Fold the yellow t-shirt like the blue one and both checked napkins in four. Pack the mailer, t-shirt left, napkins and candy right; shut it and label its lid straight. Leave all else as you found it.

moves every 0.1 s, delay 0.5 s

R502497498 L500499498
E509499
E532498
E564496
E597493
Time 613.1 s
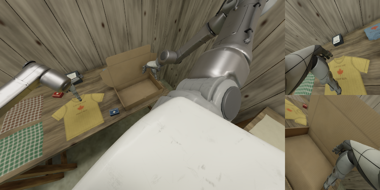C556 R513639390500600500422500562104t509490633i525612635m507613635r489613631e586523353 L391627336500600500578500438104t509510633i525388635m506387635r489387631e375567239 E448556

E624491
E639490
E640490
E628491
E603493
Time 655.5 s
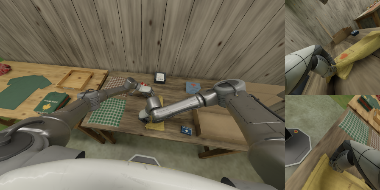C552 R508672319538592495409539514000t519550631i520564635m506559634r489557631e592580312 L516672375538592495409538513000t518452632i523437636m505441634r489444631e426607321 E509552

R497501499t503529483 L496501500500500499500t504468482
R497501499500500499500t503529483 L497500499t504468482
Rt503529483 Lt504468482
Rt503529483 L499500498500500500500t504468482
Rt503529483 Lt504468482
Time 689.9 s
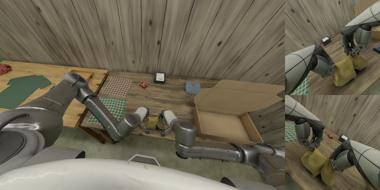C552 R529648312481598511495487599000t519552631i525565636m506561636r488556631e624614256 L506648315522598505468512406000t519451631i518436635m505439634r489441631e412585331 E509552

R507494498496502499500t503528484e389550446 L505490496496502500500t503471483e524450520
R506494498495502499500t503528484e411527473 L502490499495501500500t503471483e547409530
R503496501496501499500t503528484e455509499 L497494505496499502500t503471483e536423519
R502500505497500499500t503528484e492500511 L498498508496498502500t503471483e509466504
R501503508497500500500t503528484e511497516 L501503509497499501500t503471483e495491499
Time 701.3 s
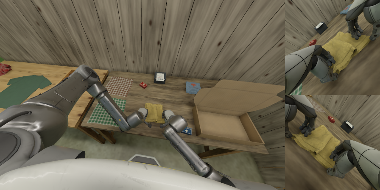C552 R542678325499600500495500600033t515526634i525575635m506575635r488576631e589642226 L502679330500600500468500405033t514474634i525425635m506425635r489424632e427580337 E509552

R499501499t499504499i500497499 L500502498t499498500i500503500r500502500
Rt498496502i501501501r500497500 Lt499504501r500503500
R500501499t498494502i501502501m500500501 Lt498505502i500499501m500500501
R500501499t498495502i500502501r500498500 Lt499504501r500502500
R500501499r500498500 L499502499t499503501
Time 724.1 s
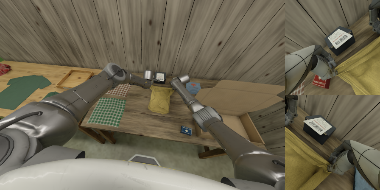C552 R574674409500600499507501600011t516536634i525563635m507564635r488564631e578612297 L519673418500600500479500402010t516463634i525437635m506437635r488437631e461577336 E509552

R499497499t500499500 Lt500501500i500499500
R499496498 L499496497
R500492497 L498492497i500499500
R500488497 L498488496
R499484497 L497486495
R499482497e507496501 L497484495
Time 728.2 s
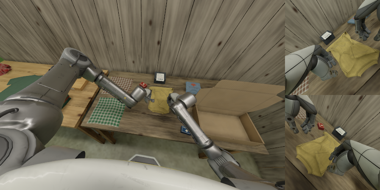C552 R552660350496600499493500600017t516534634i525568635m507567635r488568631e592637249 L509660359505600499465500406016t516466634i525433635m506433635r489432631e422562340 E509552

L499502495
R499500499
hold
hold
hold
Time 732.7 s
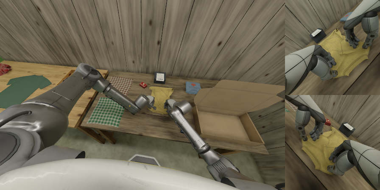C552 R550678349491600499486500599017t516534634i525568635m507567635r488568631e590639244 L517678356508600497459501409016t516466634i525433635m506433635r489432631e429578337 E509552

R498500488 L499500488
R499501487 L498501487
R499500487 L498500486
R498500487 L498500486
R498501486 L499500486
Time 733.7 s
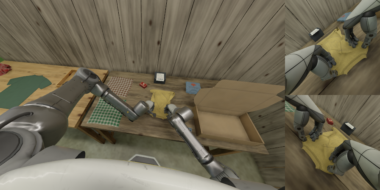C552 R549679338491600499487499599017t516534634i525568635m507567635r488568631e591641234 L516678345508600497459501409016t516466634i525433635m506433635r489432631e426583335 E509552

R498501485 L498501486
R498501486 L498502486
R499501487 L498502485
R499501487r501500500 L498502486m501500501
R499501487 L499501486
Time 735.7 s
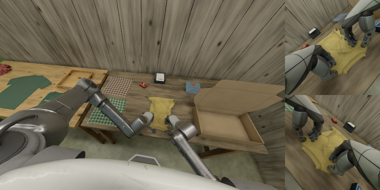C552 R547679316491600500486499599017t516534635i525568635m507567635r488568631e590641212 L513679321508600497459501409017t516466635i525433635m506432636r489433631e424594330 E509552

L500501499
Rm500500501r500500501
hold
Rm501500501r499500500
R500497499t500502499m501500500r499498500
R500494499t500501500i500499500r500499500 Li500499500
R499490500t500501500i500501500m500499500r500499500
R499486501t500506498i500498499m500498499r500496500 Lm499500501
R500485502t501512496i499494498m500496498r500495500
R500485503499500500500t500499500i500500501m500499500r500500499
R500486504i500503501m500501501r500502499 Lm500500501
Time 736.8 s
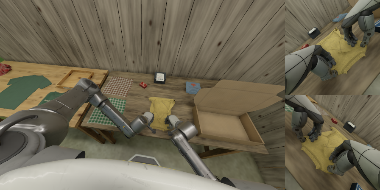C552 R547678315491600499486500599016t516534634i525567635m507567636r488567632e590641212 L513679321508600497459501409017t516466635i525433635m507433635r489433631e424594330 E509552

R500488505t499500500i501500500m499500500r500499500
R500492507500500499500t500498501i501499500m500500501r500501500
R500496511499500498500t500501500i500499500m500499500r500501500
R499498519498500498500t500508498i499496499m500497499r500501500
R498499527498501498500t500499501i500499501m500499500 Lm501499500
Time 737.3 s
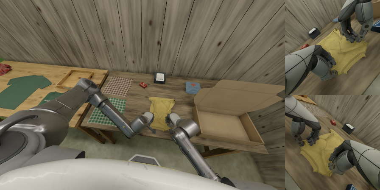C552 R546672316491600499487500599005t517542632i524564634m507564634r489563631e591641215 L513679321508600497459501409017t516466635i525433635m506433635r489433631e424594330 E509552

R496499536498501498500t500501500i500499500m500499500
R495499543498501498500t499495502i500501501m500501501
R495499548498501497500t500498501i500499500r500499500
R495499549498501497500 Li500501500
R494498547499501498500m500499500r500499500 Lm500499501
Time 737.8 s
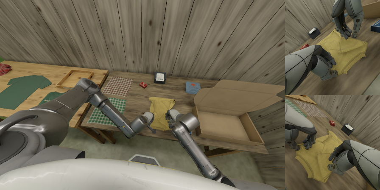C552 R547669323493600497486502599007t517540633i525564635m506563635r489565631e591641224 L513679321508600497459501409017t516466635i525432635m506433636r489433631e424594330 E509552

R494498544499501498500t500501500
R494499538499500498500i500499500r500499500
R495499530499500498500
R496500523500501498500
R497503517
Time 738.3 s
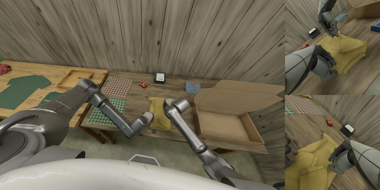C552 R545669346497600492489508599009t516538635i525563635m506563636r489564631e586640249 L513679321508600497459501409017t516466635i525433635m507433635r489433631e424594329 E509552

R497506513 Lm499499501
R498508511
R498509509
R498510507 Lm500499501
R497509506
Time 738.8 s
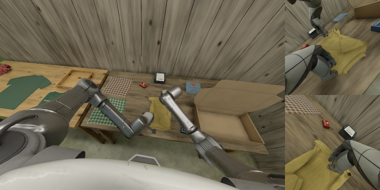C552 R542669365501599488490512599007t517539635i525562635m506562635r489563631e580634267 L513679320508600497459501409017t516466635i525433635m507433635r489433631e424594329 E509552

R498508504
R499506502
hold
hold
Lm501499501
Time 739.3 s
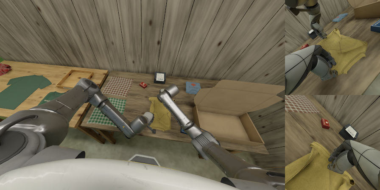C552 R541674371501599489490511599007t517539634i525562635m506562635r489563631e577633272 L513679320508600497459501409017t516466635i525433635m506433635r489433631e424594329 E509552

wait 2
R500500499 Lm500499501
R500501499
hold
R500500499
R500500499
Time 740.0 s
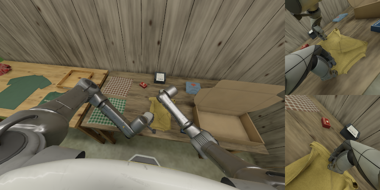C552 R540676373501599489490511599007t517539634i525562635m506562635r489563631e576633272 L513679320508600497459501409017t516466635i525433635m507433635r489433631e424594329 E509552

R500501499
R500501499
hold
R500500499
R500501500
R501501503 Lm499499501
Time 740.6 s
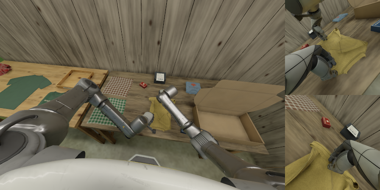C552 R540677373501599489490511599007t517539634i525562635m506562635r489563631e576633272 L513679320508600497459501409017t516466635i525433635m507433635r489433631e424594329 E509552

R501500505
R501500505
R501501506
R501501507
R501500508 Lm501499501
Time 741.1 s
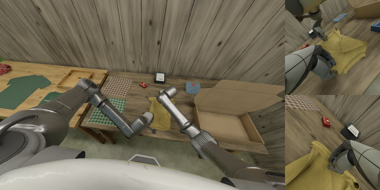C552 R540678373501599489490511599007t517539634i525562635m506562635r489563631e576633272 L513679320508600497459501409017t516466635i525433635m507433635r489433631e424594329 E509552

R501500509
R501501509
R501500509i501502501
R502500510500500500500m500502501
R502500510m500503501
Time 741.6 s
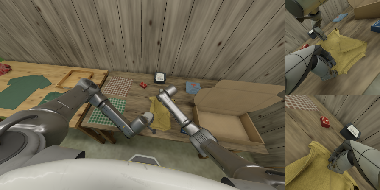C552 R541679377501599489490511599006t517539634i525561635m506561635r489563631e575631275 L513679320508600497459501409017t516466635i525433635m506433635r489433631e424594329 E509552

R502500511i500503501
R502500511i500504501 Lm500499500
R502499510i500504501
R502499510i501504501
R502500510m501502501
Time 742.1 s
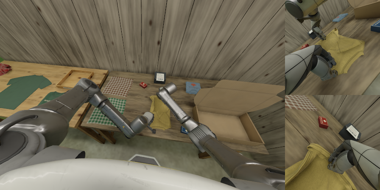C552 R541679382501599489490511599005t517539635i525560635m506561635r489563631e574629280 L513679320508600497459501409017t516466635i525433635m507433636r489433631e424594329 E509552

R501499509i500500499
R501499508 Li500499500m499499501
R501500508
R501499507i500500501m499499500
R501500506 Lm500499501
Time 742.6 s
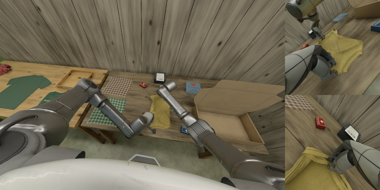C552 R542679388501599489490511599008t517539635i525563636m506563635r489563631e572625285 L513679320508600497459501409017t516466635i525433635m507433635r489433631e424594329 E509552

R501500505
R501500505
R501500504
hold
Ri500503501
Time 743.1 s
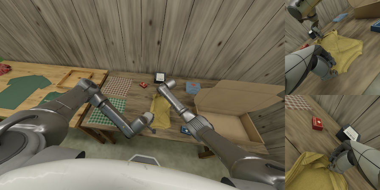C552 R543679393501599489490511599008t517539635i525563635m507563636r489563631e571622289 L513679320508600497459501409017t516466635i525433635m506433635r489433631e424594329 E509552

Lm501499501
Ri500504501
Ri501504501 Lm501500501
Lm500500501
R500499499i501504501 Lt500501500m500499501r500499500
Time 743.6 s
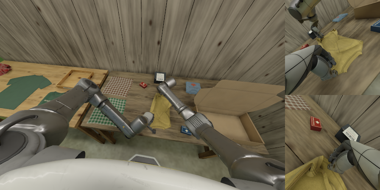C552 R543679396501599489490511599006t517539635i525560635m506562636r489563631e570620292 L513679320508600497459501409017t516466635i525433635m506432635r489433631e424594329 E509552

R500495498 L500497499
R500490498501500500500t500499500i501505501m500501500r500501500 L500492500m500498501
R501487498502500500500i500501500 L500489500
R501486497e509498500 L500488500500501501500i500499500m500499499r500499500
R501487495501500500500i499498500e512496501 L499488500t500501500m500500499
R501488495501500500500t500499500i500499500m500501500r500501500e512496501 L499488500
R500489495501500500500 L499489501i500499500r500499500
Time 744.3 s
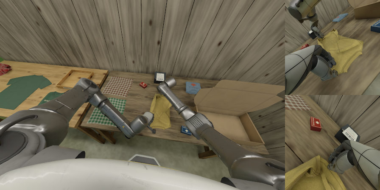C552 R543678395501599489490511599008t517539635i525564636m506562636r489563631e570620291 L513678320508600497459501409018t516467635i525432635m507432636r489432631e423594329 E509552

R501489495501500500500 L498490501500501501500t500501500m500499500
R501490494502499501500r500501500 L497490501500502501500i500499500
R501491492 L496490502500503501500e496487505
R502491488t500499500i500501500m500501500r500501500 L493490503500504501500i500499500r500499500e493484505
R503490485501500500500 L490490505501505501500t500501500e489483504
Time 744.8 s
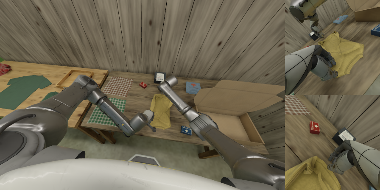C552 R544672394501600492490508599010t516537635i525564636m506564636r489564631e575621290 L513672321507600497458500409020t516468635i525432635m507431635r489431631e423590331 E509552

R503491481t500498500i500502500m500502500r500501500 L487490506501505501500i500499500m500499500r500499500e486481504
R503492477501500500500t500500499i500500499m500500499 L485490506501505501500
R504491475t500498500i500502500m500502500r500502500 L483490508500505501500t500501500i500499500r500499500
R504491474501499500500t500499500i500501500m500501500r500501500 L482490509500505501500
R504492472t500498500i500502500m500502500r500502500 L481491509501505500500m500499500
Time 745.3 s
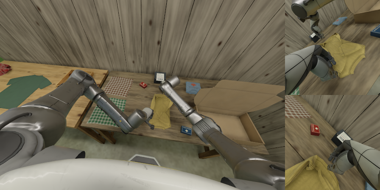C552 R545667390500600494489506599012t516536635i525564636m506565636r489565631e579623286 L510667322505600497453499412022t515468635i525430635m507430635r489429631e420584333 E509552

R504493470r500501500 L481492510501505501500e479480498
R503493470500500500500t500498500i500502500m500502500r500502500 L481492511500505501500t500501500i500499500r500499500e483476499
R503494470501500500500 L483491512500505501500
R503494471i500502500 L484492511501504501500t500501500i500499500m500499500r500499500
R502495471t500499500m500501500r500501500 L486493511501504501500
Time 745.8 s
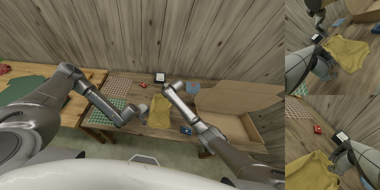C552 R546662377500600497489503599015t516535634i525566636m506567635r488567631e585628276 L501662327503600497445500417024t515470635i525429635m507429635r488428632e411574334 E509552

R501496472501499500500t500498500m500501500r500501500 L489494511501505501500t500501500i500499500m500498500r500499500
R500497474i500501500m500501500r500501500 L492495511501505501500m500499500
R499498476m500501500r500501500 L496495511500505501500t500501500i500499500r500499500
R498499478500500501500 L499496511500506501500
R498499480 L502497512500506500500t500501500i500499500m499499500r500499500
